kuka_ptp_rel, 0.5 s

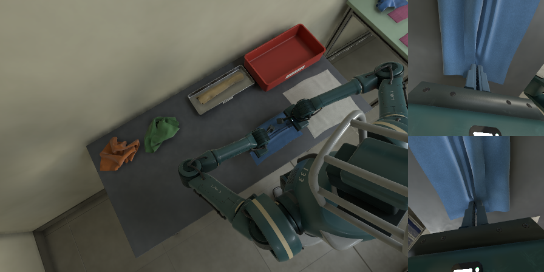R joints 67 51 -101 124 -121 75 -11, 330 -177 14, 5 1 -100, 100 0 5, 6. L joints 69 23 -102 114 -119 80 5, 323 35 14, 5 -2 -100, -100 1 -5, 3. Torso joints 465. Base. Camera 149 299 1133, 30 -8 -95, -51 -85 -9

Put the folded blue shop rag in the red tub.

R: PTP_REL {A1 0.79, A2 0.20, A3 0.53, A4 0.56, A5 1.12, A6 0.86, A7 -0.17}
R: GRIP(0.5)
L: PTP_REL {A1 0.69, A2 0.14, A3 0.62, A4 0.60, A5 0.75, A6 0.61, A7 0.03}
L: GRIP(1.2)
